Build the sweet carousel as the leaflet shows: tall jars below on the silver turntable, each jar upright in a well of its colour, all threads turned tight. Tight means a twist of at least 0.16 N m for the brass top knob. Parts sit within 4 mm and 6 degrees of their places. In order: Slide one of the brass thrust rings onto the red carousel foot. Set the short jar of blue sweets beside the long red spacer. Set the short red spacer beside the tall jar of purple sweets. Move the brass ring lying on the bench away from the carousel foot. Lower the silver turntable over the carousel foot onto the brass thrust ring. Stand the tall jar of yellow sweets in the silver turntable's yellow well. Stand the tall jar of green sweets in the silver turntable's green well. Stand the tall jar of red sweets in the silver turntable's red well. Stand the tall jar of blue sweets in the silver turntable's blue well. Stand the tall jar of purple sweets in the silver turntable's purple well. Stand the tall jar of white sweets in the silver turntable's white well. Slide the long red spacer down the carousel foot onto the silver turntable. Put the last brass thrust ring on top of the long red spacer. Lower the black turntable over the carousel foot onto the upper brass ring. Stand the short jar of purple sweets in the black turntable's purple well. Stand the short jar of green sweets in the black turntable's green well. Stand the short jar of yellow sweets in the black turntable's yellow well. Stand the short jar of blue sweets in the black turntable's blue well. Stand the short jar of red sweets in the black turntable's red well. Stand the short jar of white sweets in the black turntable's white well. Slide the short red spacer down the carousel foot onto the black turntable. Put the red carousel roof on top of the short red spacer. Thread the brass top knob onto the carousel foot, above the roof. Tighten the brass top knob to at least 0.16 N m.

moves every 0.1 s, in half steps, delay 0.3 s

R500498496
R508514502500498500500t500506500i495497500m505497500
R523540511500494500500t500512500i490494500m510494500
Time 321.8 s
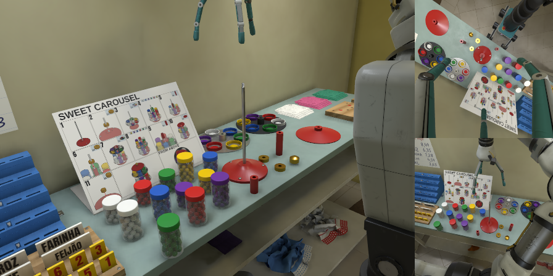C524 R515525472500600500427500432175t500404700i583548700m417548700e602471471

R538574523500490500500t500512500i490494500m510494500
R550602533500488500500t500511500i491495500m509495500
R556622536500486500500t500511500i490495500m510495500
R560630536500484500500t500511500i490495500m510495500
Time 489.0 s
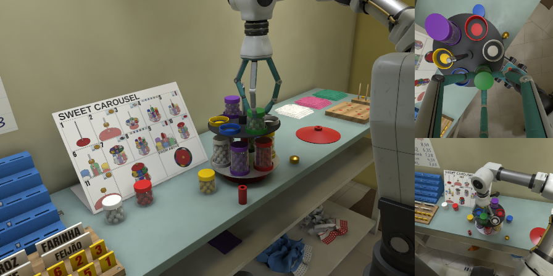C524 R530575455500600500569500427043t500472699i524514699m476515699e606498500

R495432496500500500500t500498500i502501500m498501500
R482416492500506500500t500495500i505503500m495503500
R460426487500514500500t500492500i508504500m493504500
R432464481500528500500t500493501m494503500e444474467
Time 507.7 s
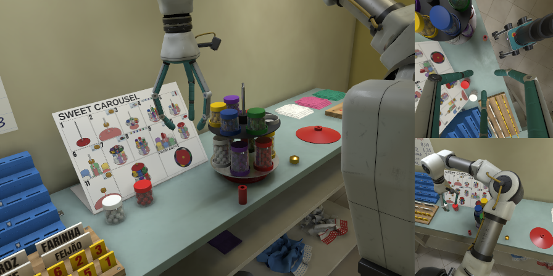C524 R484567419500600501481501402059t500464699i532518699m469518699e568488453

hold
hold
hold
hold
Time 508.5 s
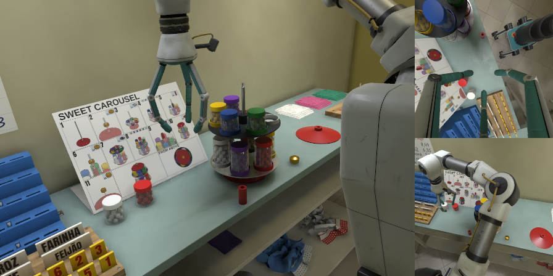C524 R483567416500600500481500402059t500464699i532518699m469518699e566488449

R482512507t500497500i502502500m497502500
R463528519500498500500
R440558532500496500500
R425582541500496500500
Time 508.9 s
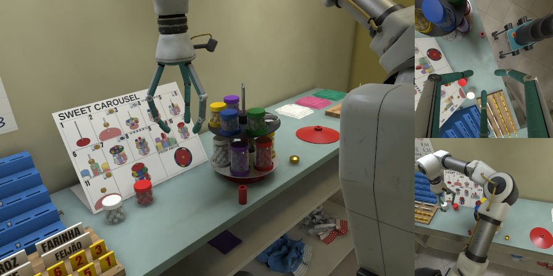C524 R483567416500600500481500402059t500464699i532518699m469518699e565488449

R418598547500494500500
R415606548
R415608548502494501500
R415610548
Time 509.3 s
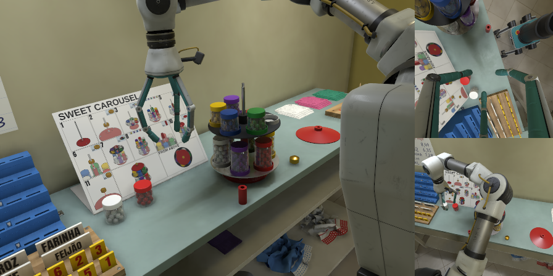C524 R474576421500600500483500402065t500461699i534520699m466520699e559493449

R415610548502494501500
R418608547
R429602541501496503500
R444590532501496503500
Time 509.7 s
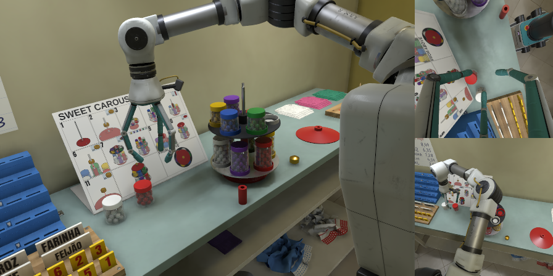C524 R461593429501600500485500401065t500461699i534520699m466520699e548505448

R465560520
hold
R493510501
hold
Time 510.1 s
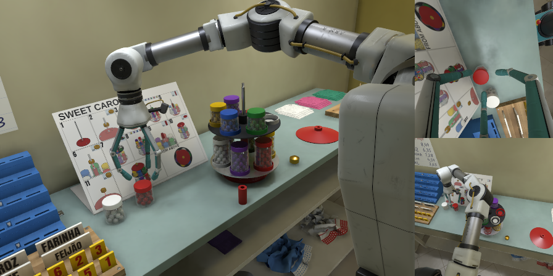C524 R450609436501600500488500401065t500461699i534520699m466520699e538518445

hold
hold
hold
hold
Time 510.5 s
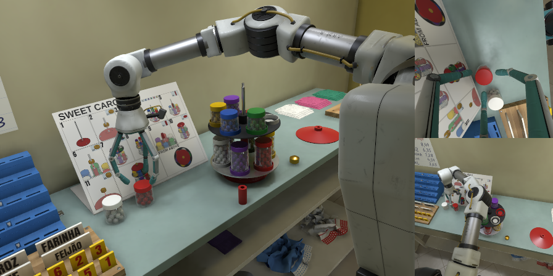C524 R448611437500600500488500401065t500461699i534520699m466520699e536521445

R500498496
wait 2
R498512495t500504500i496497500m504497500
R498524495
R500534496t500504500m504497500
R499532497t500504500i496498500m504498500
R499522497t500504500i496498500m504498500
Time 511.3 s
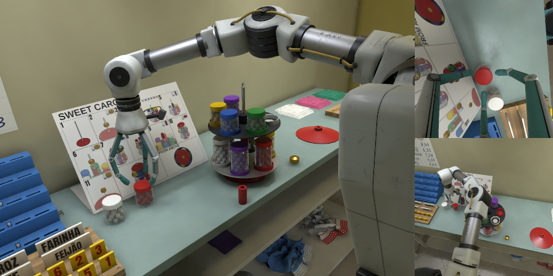C524 R448612437500600500488500401061t500463699i532519699m468519699e536521445

Rt500504500i496498500m504498500
Rt500504500i496498500m504498500
Rt500504500i496498500m504498500
Rt500499500i500500501m504498500
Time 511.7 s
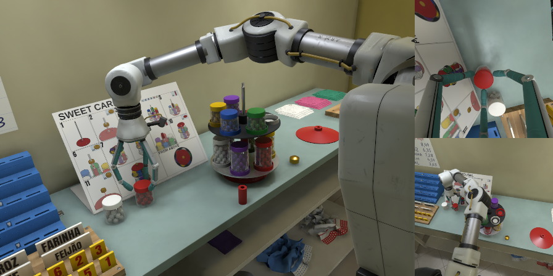C524 R448617437500600500488500401050t500468699i527516699m473516700e535524445

Rt500503499i496497499m505497499
Rt500510497i487492496m513493496
Rt500517496i479488493m519489494
R503494499t500517496i478488493m520488493
R508466506
